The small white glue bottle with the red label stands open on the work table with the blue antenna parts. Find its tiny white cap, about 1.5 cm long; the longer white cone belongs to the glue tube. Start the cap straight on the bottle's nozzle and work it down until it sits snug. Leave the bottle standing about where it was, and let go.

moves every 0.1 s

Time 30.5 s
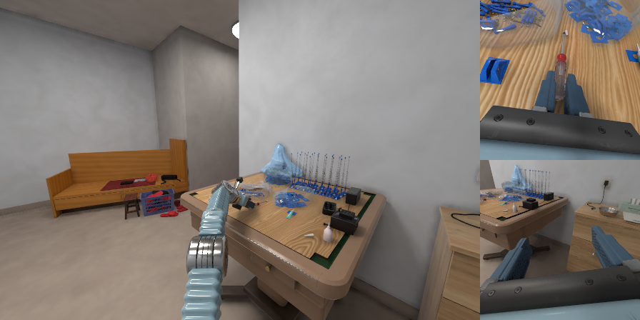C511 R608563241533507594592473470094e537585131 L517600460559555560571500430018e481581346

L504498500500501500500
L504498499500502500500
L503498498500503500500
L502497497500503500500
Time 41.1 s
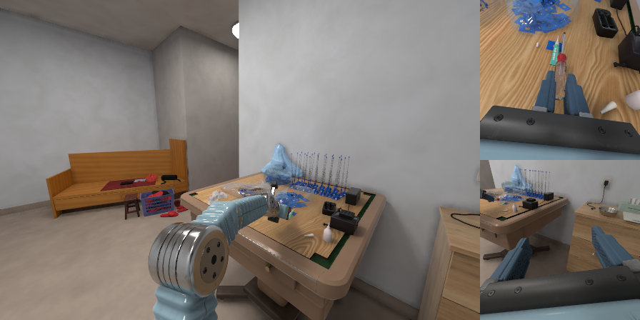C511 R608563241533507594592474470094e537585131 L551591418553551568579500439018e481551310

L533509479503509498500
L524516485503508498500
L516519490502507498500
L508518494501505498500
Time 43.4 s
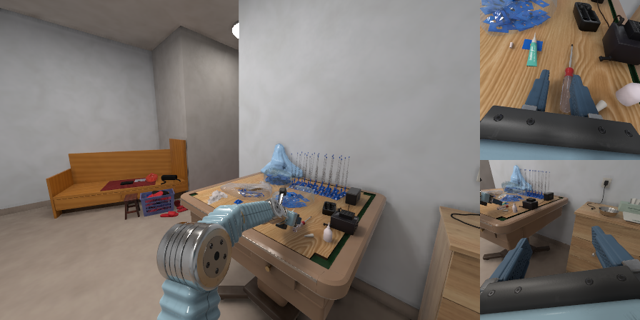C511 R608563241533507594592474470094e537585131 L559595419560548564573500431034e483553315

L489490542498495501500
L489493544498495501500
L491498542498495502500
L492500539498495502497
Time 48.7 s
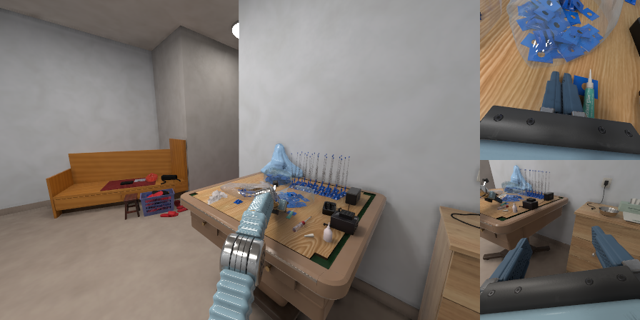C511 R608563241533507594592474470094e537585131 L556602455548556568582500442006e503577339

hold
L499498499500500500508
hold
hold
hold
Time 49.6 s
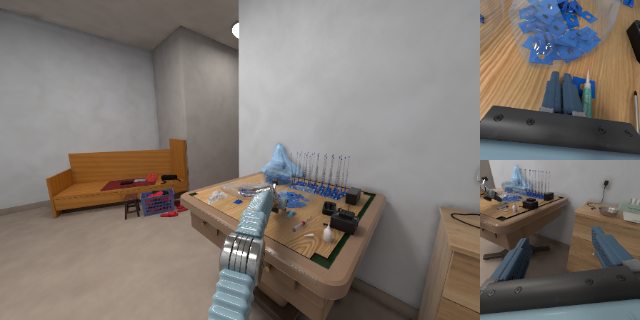C511 R608563241533507594592474470094e537585131 L556599454548556568582500442007e503576338

L495484492501503503500
L495487491503505506500
L495488490505508509500
L494487488506509511500
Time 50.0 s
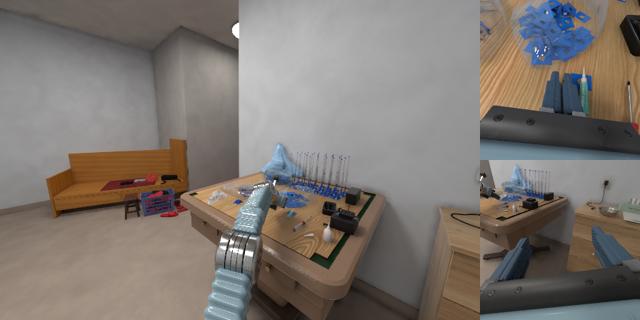C511 R608563241533507594592474470094e537585131 L554594450548557567576510436007e501572336

L494488487506511513500
L495488486507512514500
L496489486508513514500
L496488485508513514500
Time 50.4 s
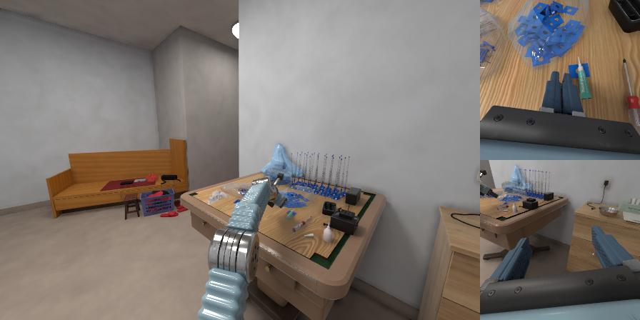C511 R608563241533507594592474470094e537585131 L552590445548559565561531427007e498568333

L496490485507513514500
L497490485507513514500
L498490484508514514500
L499490484508514514500
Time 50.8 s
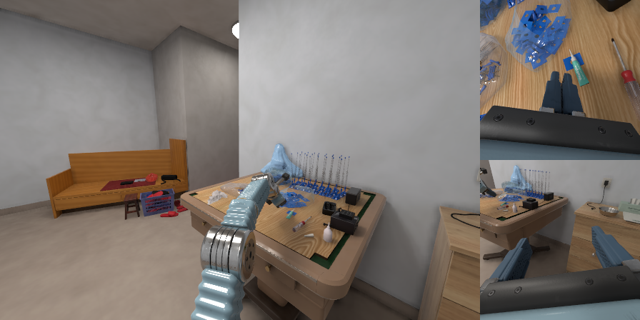C511 R608563241533507594592474470094e537585131 L551587439548562562539549422007e496564329

L498490484508513514500
L498491484507513514500
L499491483507514513500
L500493484507514513500
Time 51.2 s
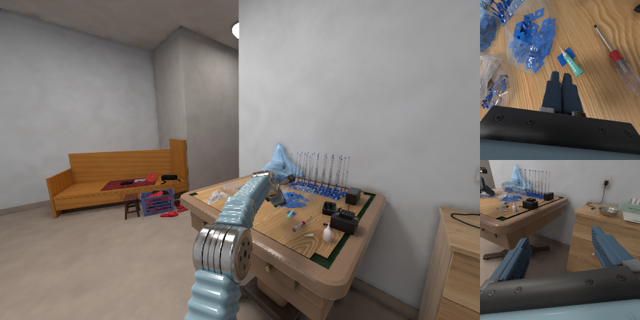C511 R608563241533507594592474470094e537585131 L551584433548564560513562423007e493561325

L501492483508514513500
L502493483508514513500
L502492483508515513500
L502494483507515513500
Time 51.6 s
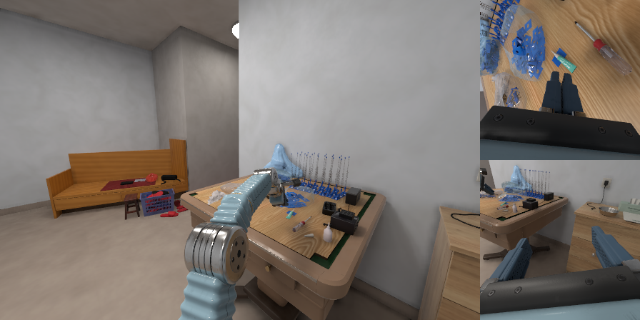C511 R608563241533507594592474470094e537585131 L552582426547566558486571431007e490558322

L503493483507515513500
L503494483507514512500
L504494483508514512500
L504494483508515512500
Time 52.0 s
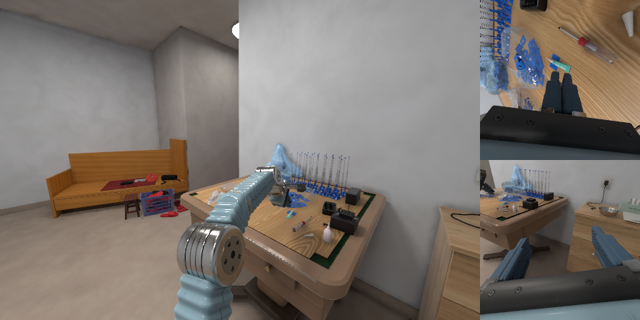C511 R608563241533507594592474470094e537585131 L553580420547568556461573444007e488556319

L506495483507515513500
L505495484507515512500
L506495484507515512500
L507496484507515511500
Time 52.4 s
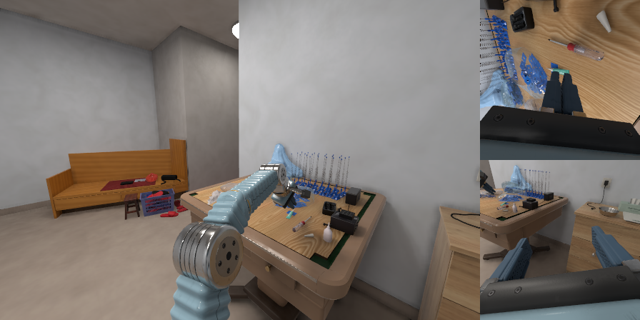C511 R608563241533507594592474470094e537585131 L556578414547571553438569462007e487555317

L508497484507516512500
L508497485508516512500
L509497486508516511500
L510497485507515511500
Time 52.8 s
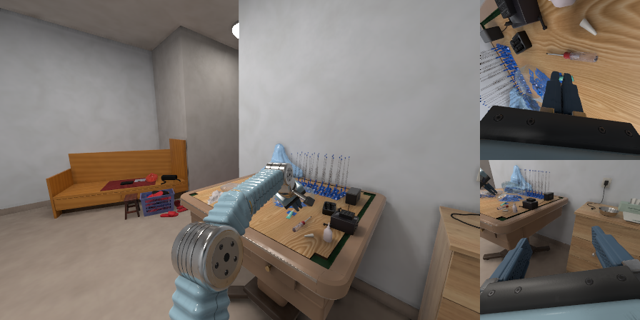C511 R608563241533507594592474470094e537585131 L559578408547573550422561485007e487554315

L510498485507516511500
L511498486508516511500
L511499488507516511500
L512500488507516510500
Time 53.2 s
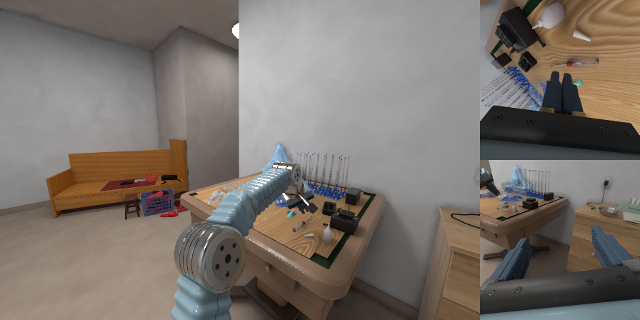C511 R608563241533507594592474470094e537585131 L564578402546575547413548509007e488553314

L512500488507516510500
L512500489508516510500
L514501489507516510500
L514502491507517510500
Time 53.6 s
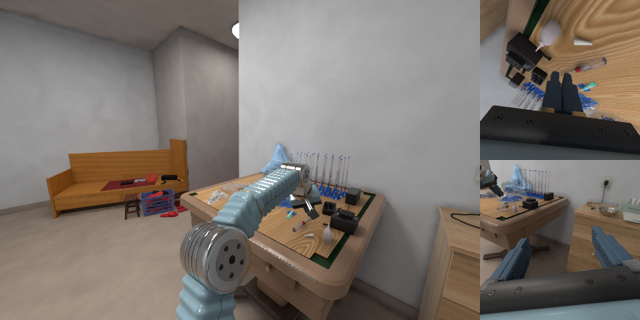C511 R608563241533507594592474470094e537585131 L569579398546577545412533533007e490554315

L514502491507517510500
L514503492508517510500
L515504493508517510500
L515504494507517509500
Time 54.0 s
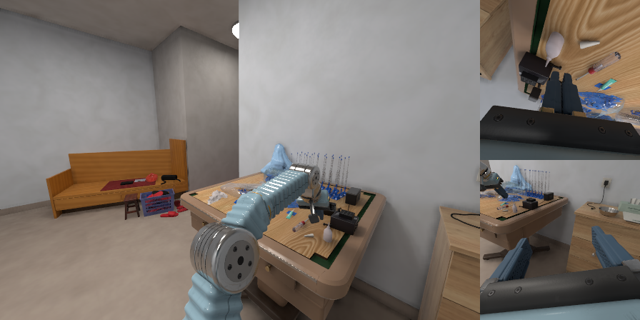C511 R608563241533507594592474470094e537585131 L576581395545579542419516556007e494555316

L514505495506515508500
L514506496506513507500
L512506498505511506500
L511507498504510505500
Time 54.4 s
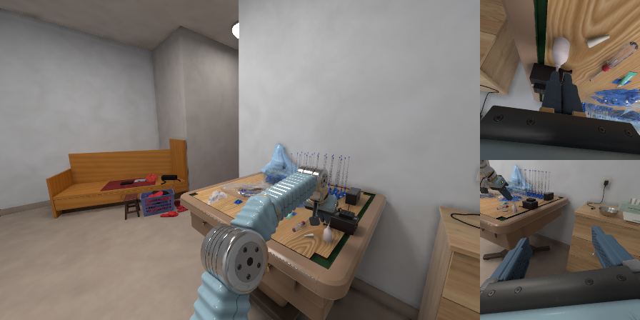C511 R608563241533507594592474470094e537585131 L581584394545580540429504571007e498557318

L507505499503507504500
L504502499502505502500
L501500500501503501500
hold
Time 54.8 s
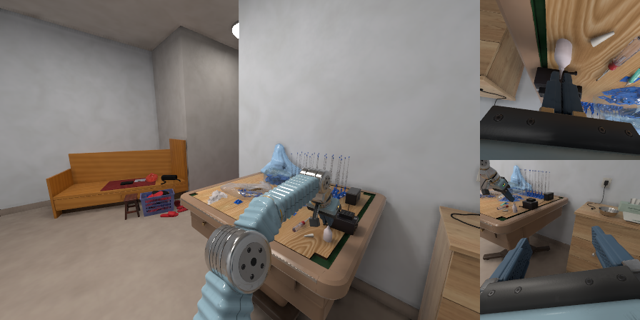C511 R608563241533507594592474470094e537585131 L583585394545581539434500575007e500558319

hold
hold
hold
hold
L498499500
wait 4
L499500500
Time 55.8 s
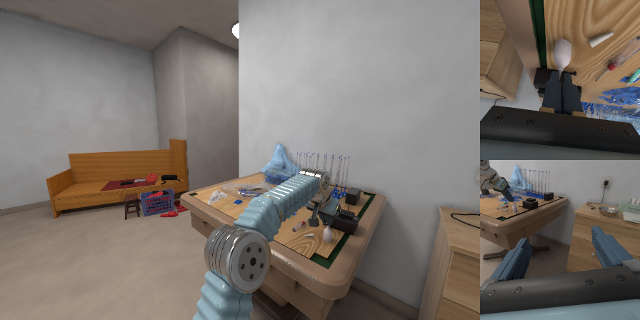C511 R608563241533507594592474470094e537585131 L583586394545581539434500575007e499558319

L500501500
L500501500
L500502499
L499502499
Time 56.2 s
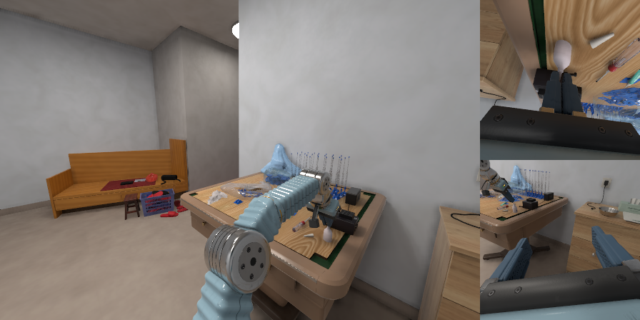C511 R608563241533507594592474470094e537585131 L583587394545581539434500575007e499558319

L499502500
L499502500
L499503500
L499503499
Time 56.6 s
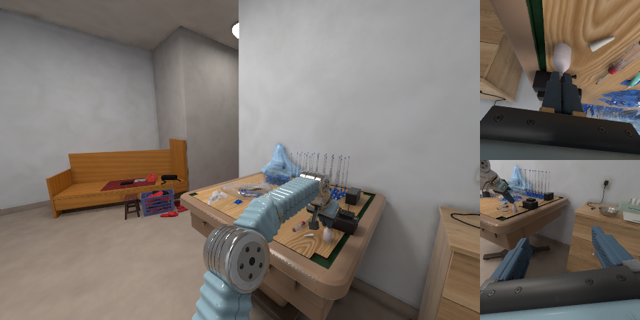C511 R608563241533507594592474470094e537585131 L583588394545581539434500575007e499558319

L499503499
L499502499
L499501500
hold
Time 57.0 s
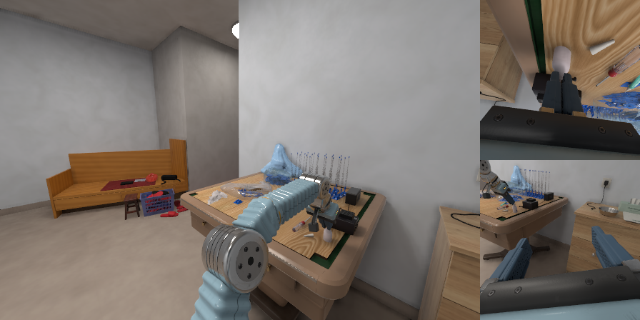C511 R608563241533507594592474470094e537585131 L583590394545581539434500575007e498557318

hold
L500499500500500500510
L500499500500500500504
hold
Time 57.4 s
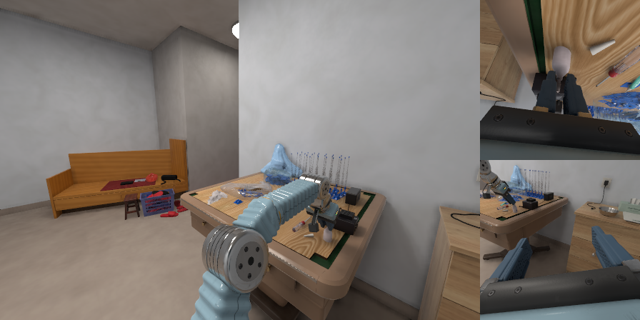C511 R608563241533507594592474470094e537585131 L583590394545580539434500575017e499557319

L500497500
L501497501500500500490
hold
hold
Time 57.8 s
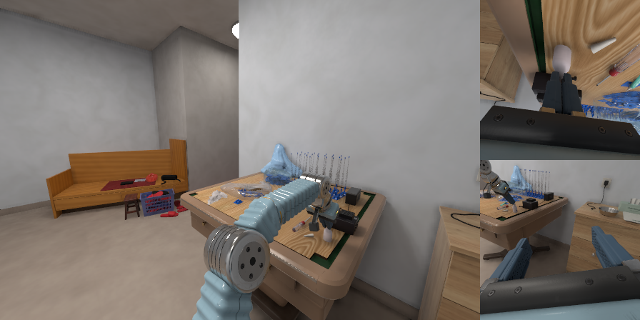C511 R608563241533507594592474470094e537585131 L583590395545581539434500575006e499558319

hold
hold
L500500500
L500502500
L500504500
